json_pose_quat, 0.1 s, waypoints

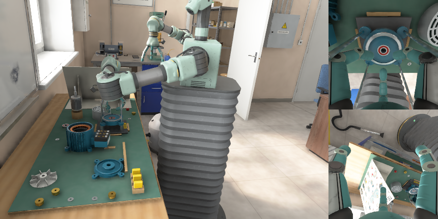R 333 -414 317, 0 0 -100, -23 97 0, 142, tips 0 -81 147, 70 40 147, -70 40 147. L 451 117 116, 0 0 -100, 75 -66 0, 44, tips 0 30 133, 26 -15 132, -26 -15 132. Base. Camera 66 1212 576, 9 -93 -36, -99 -12 6
{"right": {"position": [0.333, -0.414, 0.317], "rotation": [0.001, 0.118, -0.993, -0.001], "gripper": 0.142, "thumb": [0.000, -0.081, 0.147], "index": [0.070, 0.040, 0.147], "middle": [-0.070, 0.040, 0.147]}, "left": {"position": [0.451, 0.117, 0.116], "rotation": [0.001, 0.911, 0.412, 0.001], "gripper": 0.044, "thumb": [0.000, 0.030, 0.133], "index": [0.026, -0.015, 0.132], "middle": [-0.026, -0.015, 0.132]}, "base": [0.000, 0.000, 0.000]}

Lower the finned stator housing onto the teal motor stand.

{"right": {"position": [0.333, -0.414, 0.316], "rotation": [0.001, 0.117, -0.993, 0.003], "gripper": 0.123, "thumb": [0.000, -0.070, 0.147], "index": [0.061, 0.035, 0.147], "middle": [-0.061, 0.035, 0.147]}, "left": {"position": [0.450, 0.116, 0.164], "rotation": [0.000, 0.912, 0.411, 0.000]}}
